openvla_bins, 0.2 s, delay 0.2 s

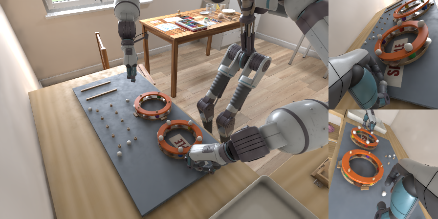R -163 -167 1051, 1 78 63, 4 63 -78, 29, tips 24 23 136, 25 91 135, 8 55 93. L 133 225 735, -2 76 65, 94 23 -25, 3, tips 25 -40 133, 27 -73 135, 9 -54 85. Base. Camera 1428, -1 -76 -64

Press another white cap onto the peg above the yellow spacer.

115 152 125 127 139 137 29 128 129 128 129 126 128 128 128 128 122 105 121 128 126 126 0 128 128 128 128 129 127 128 128 127 128 128 128
